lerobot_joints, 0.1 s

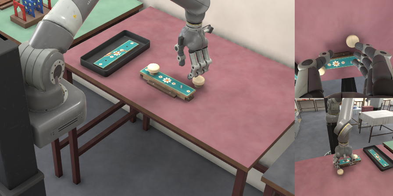R joints -18 60 -35 76 19 65 59, 717 -32 884, -1 0 -100, -19 -98 0, 62, tips 0 -44 175, 30 41 178, 0 42 178, -30 41 178. Torso joints 809. Base. Camera -556 -960 1988, 58 52 -63, 69 -73 3
{"j1.pos": -18.4, "j2.pos": 60.2, "j3.pos": -35.2, "j4.pos": 76.3, "j5.pos": 19.3, "j6.pos": 65.4, "j7.pos": 58.6, "grip.pos": 41, "thumb_x.pos": 0.0, "thumb_y.pos": -43.9, "thumb_z.pos": 175.5, "index_x.pos": 30.3, "index_y.pos": 40.7, "index_z.pos": 177.8, "middle_x.pos": 0.0, "middle_y.pos": 41.5, "middle_z.pos": 178.1, "ring_x.pos": -30.3, "ring_y.pos": 40.6, "ring_z.pos": 177.8, "t1.pos": 809.3, "forward.pos": 0.0, "left.pos": 0.0, "turn_left.pos": 0.0}

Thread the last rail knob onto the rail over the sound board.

{"j1.pos": -13.6, "j2.pos": 61.7, "j3.pos": -32.3, "j4.pos": 71.9, "j5.pos": 16.6, "j6.pos": 65.5, "j7.pos": 48.3, "grip.pos": 41, "thumb_x.pos": 0.0, "thumb_y.pos": -43.5, "thumb_z.pos": 175.4, "index_x.pos": 30.3, "index_y.pos": 40.4, "index_z.pos": 177.9, "middle_x.pos": 0.0, "middle_y.pos": 41.5, "middle_z.pos": 178.2, "ring_x.pos": -30.3, "ring_y.pos": 40.3, "ring_z.pos": 177.9, "t1.pos": 809.4, "forward.pos": 0.0, "left.pos": 0.0, "turn_left.pos": 0.0}
